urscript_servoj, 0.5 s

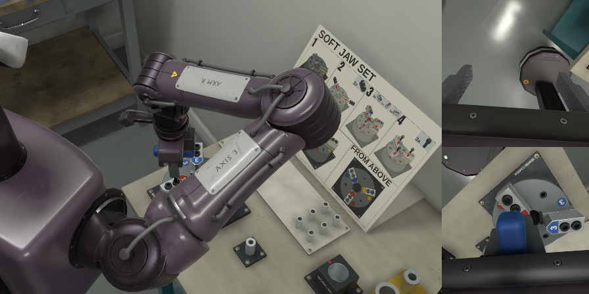R joints 122 26 -113 124 -67 19 67, 367 -67 1041, 0 0 -100, 88 48 0, 19. L joints -25 145 26 89 -78 48 120, 495 347 1214, 0 0 -100, 0 -100 0, 110. Torso joints 777. Base. Camera -191 -500 1973, 55 31 -78, 51 -86 1
servoj([2.1375, 0.4455, -1.9798, 2.1582, -1.1651, 0.3382, 1.1731]) # right
rq_move(210) # right
servoj([-0.4336, 2.5358, 0.4605, 1.5600, -1.3574, 0.8438, 2.1018]) # left
rq_move(0) # left
set_torso([0.777])
set_base([0.000, 0.000, 0.0000])

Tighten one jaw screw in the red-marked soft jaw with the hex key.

servoj([2.0660, 0.4698, -1.9092, 2.1544, -1.2410, 0.3006, 1.9779]) # right
rq_move(255) # right
servoj([-0.4337, 2.5354, 0.4609, 1.5610, -1.3572, 0.8432, 2.1029]) # left
set_base([0.000, 0.000, 0.0001])
